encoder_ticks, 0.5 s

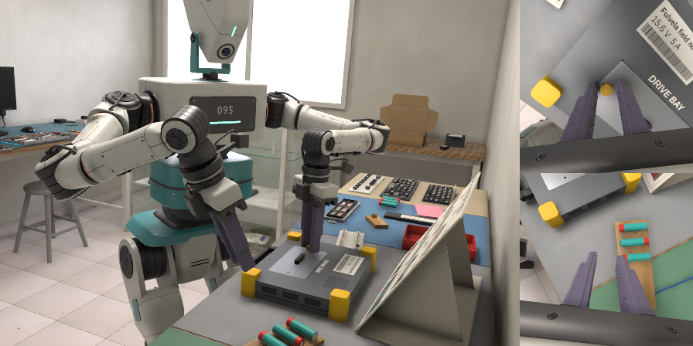R joints 68 41 -47 80 -92 98 -50, 547 -212 152, 5 42 -91, 99 -11 0, 28. L joints 78 34 -84 114 -99 94 159, 390 108 58, 0 0 -100, 99 -17 0, 28. Torso joints 327. Base. Camera 1172 -663 492, -77 59 -23, 60 80 5
2822,2517,1515,2960,1001,3167,1480,28,2940,2437,1097,3345,922,3113,3860,28,327,0,0,2048

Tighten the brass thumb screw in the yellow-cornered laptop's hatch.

2821,2517,1515,2960,1001,3167,1480,28,2935,2435,1103,3342,922,3119,3955,0,327,0,0,2048
